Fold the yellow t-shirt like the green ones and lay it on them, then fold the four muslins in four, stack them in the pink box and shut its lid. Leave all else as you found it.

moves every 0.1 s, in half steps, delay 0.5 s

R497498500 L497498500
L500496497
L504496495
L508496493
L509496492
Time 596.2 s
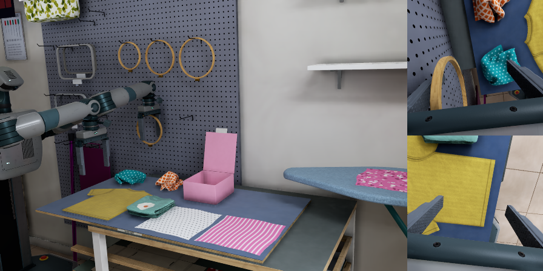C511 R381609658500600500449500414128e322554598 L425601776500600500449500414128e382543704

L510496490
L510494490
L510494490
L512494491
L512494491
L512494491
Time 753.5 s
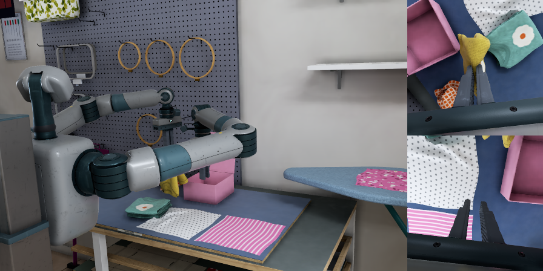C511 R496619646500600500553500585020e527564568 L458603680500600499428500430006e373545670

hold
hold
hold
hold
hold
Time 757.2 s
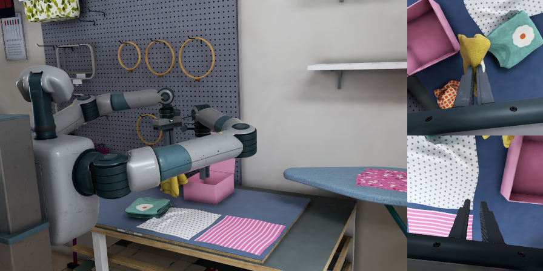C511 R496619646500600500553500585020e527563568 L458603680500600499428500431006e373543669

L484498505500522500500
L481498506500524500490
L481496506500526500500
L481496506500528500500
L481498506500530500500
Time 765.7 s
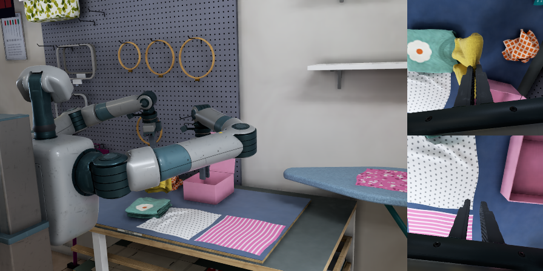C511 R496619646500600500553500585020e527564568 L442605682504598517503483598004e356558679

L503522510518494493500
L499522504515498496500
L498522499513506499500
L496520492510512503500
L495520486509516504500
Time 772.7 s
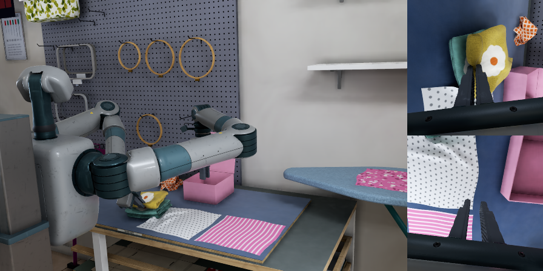C511 R496619646500600500553500585020e527564568 L431643637519567572518426564004e397551656

hold
L498496499500500500510
L497496498500500500514
L497494498
L497496498500500500508
L497492498
hold
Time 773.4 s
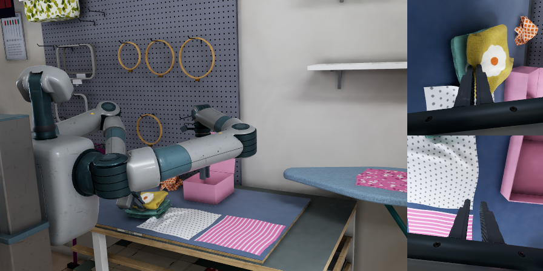C511 R496619646500600500553500585020e527564568 L431643636519567572518426564004e398551655

hold
hold
L498496499
hold
hold
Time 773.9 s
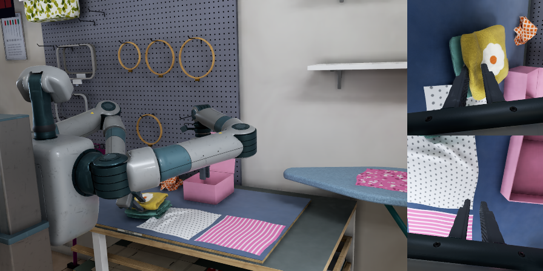C511 R496619646500600500553500585020e527564568 L431642636519567572519425564026e398550655

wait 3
L496498492e504494495
L493498485e512486484
L491498478499502502500e517478477
L491496476e518476476
L491494476e517482477
L491494476
L491492478
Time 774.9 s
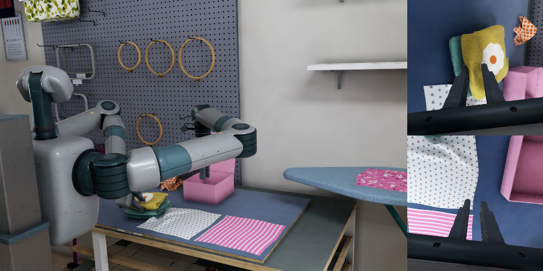C511 R496619646500600500553500585020e527564568 L431642636519567572519426564026e398550655

L493488480
L493482482493496500500
L493474485486494499500
L494464488480492497500
L494456488477492498500
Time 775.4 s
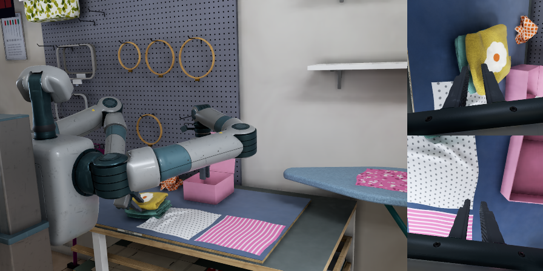C511 R496619646500600500553500585020e527564568 L430641632519567572520426564026e402546650

L496450489475490497500
L496450489475488497500
L499456492474480495500
L500460493475474494500
L502464497473468493500
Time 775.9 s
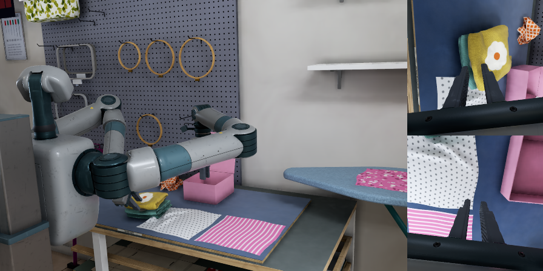C511 R496619646500600500553500585020e527564568 L429638628518571568518430569026e400543651

L504464495473466493500
L507466498473464493500
L508466499473464493500
L512468501474464491500
L514470501476464492500
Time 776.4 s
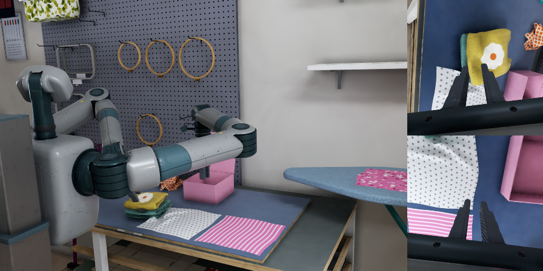C511 R496619646500600500553500585020e527564568 L429629627513581557508442581026e389537657

L518472503476466492500
L520474503476466492500
L521476505476468492500
L522478507476468492500
L524480508478470493500
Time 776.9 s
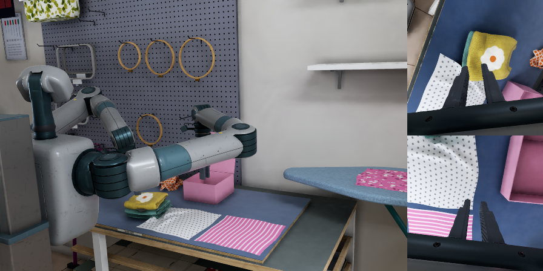C511 R496619646500600500553500585020e527564568 L430623626506590544486457589026e380535662

L526482509478470493500
L524484508479472495500
L526486509482474494500
L523488509482476494500e488530516
L523490509485478494500e491534516
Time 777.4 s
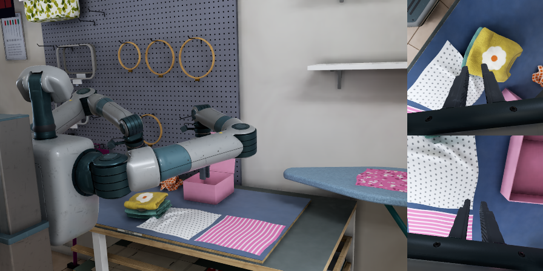C511 R496619646500600500553500585020e527564568 L434618627502596529464473589026e375537666

L521492508485480494500
L518494509488482496500
L514494505
L508496503496492499500
hold
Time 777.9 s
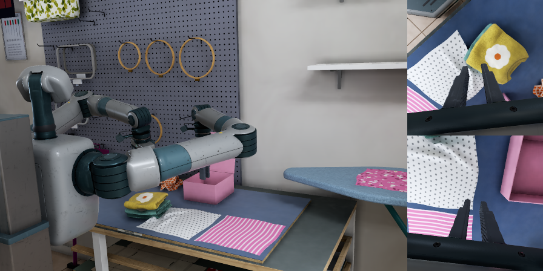C511 R496619646500600500553500585020e527564568 L439615629501598517448486584026e372540669

L497498500498498499500
L497498500
hold
L497498498500498500500
R497498500500506500500 L496498492500484500500
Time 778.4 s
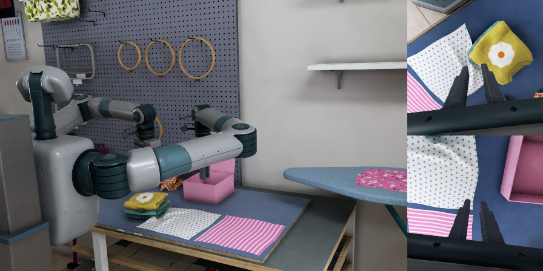C511 R496619646500600500553500585020e527564568 L443614630502600509438494578026e371544671

R498498503500514500500 L495500486498470499500
R496498505500520500500 L496500482498458499500
R498498506500522500500 L495500479497452498500
R496498505500522500500 L497500478497448498500
R496498505500522500503 L495498476497448498500
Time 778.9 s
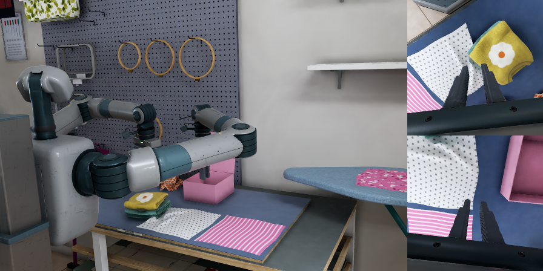C511 R496619646500600500553500585020e527564568 L443614631503600508437495577026e370544671

R496498505500522500500 L495500476498448499500
R496498505501524498500 L495500476498448499500e510486490
R496498505501524498500 L497500478498448499500e510484490
R495496504500524500500 L497500480497448498500
R495496504500522500500 L497500480497448498500
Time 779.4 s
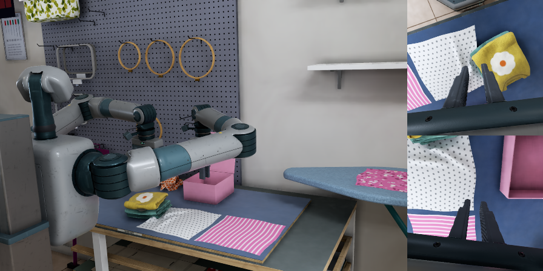C511 R496619647500600500562500578020e526564569 L443614628501600507419497559026e372543670

R495498504500522500500 L495502479497448498500
R495498504500522500500 L497500480498448499500
R495498504500522500500 L498500479498448499500
R493498502500522500500 L498500479498448499500
R493498502500522500500 L500502480497448498500e506488492
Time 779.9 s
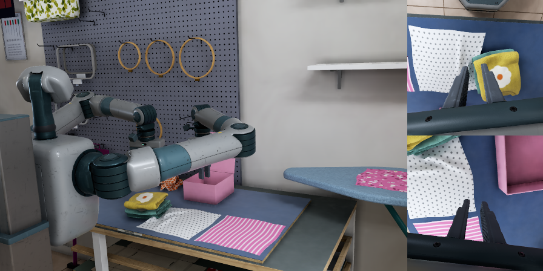C511 R496619648500600500574500568023e526564570 L443615623500600506404498528026e374540668

R493498502500522500500 L499502482497448498500
R493498502500522500503 L499502482497448498500
R493496502501524498500 L499502482497448498500
R493496502501524498500 L500502483498448499500
R492496504500522500500 L500502483498448499500
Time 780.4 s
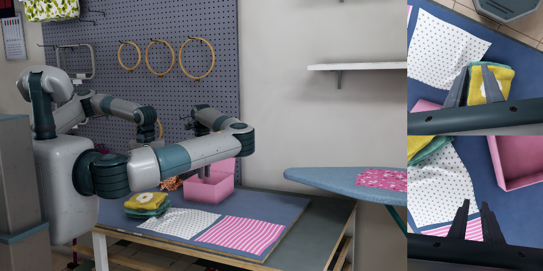C511 R495619649500600500583500556023e525563570 L443615620499600505400499493026e375539666

R492498504500522500500 L502502484498448499500
R493498502500522500500 L502502484497450498500
R492498501500522500500e495494506 L503502485497450498500e503488492
R492498501500522500500 L503502485498448496500
R492498501500522500500 L503502485500448497500
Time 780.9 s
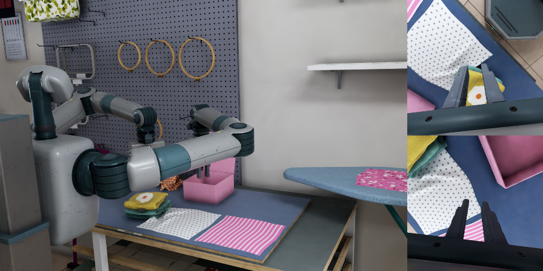C511 R494619650500600500591500542026e525563571 L443616616499600502409500459026e376536665

R492498501500524500500 L502502487498448499500
R492498501500524500500 L502502487500448500500
R492500501500524500500 L502502487500448500500
R490500500500522500500 L503502485500448500500
R490500497500522500500 L505504486500448500500
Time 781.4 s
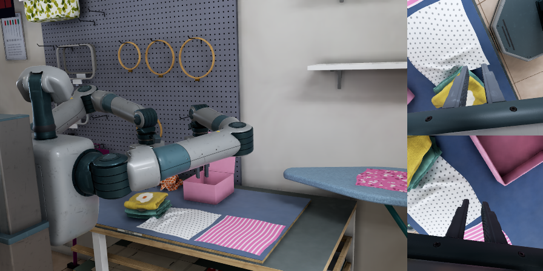C511 R493619650500600500596500529026e524563572 L444617613500600501428500431026e378533663

R490500497500522500500 L505504486500448500500e511484486
R490502497500522500500 L504504488500448500500e508482486
R488502496500524500500 L504504488500448500500
R486502495500524500500 L505506486500448500500
R486502495500524500500 L505506486500448500500
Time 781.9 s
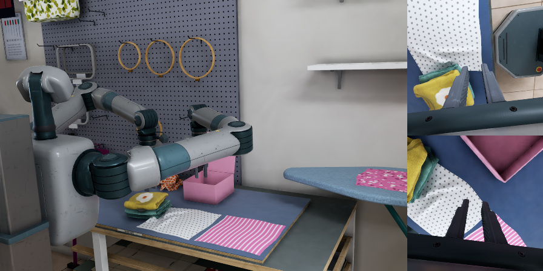C511 R492619651500600500599500513026e524562573 L445617611500600501456500410026e379530660

R486502495500522500500 L505506486501448498500
R486502495498522499500 L505506486501448498500
R485504494498522499500 L504506488501448498500
R485504494500522500500 L506506489498446499500e510486483
R483504493500522500500 L506506489498446499500
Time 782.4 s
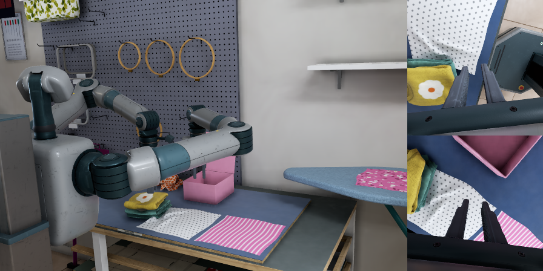C511 R491620650499600500600501500026e524563573 L446618609499600500486500401026e382527657

R483504493500524500500 L507506488500448500500
R483504493500524500500 L507508488500448500500
R482504491500522500500 L508508489500448500500
R483504490500522500500 L508508489500448500500
R483506490500522500500 L507508490500448500500
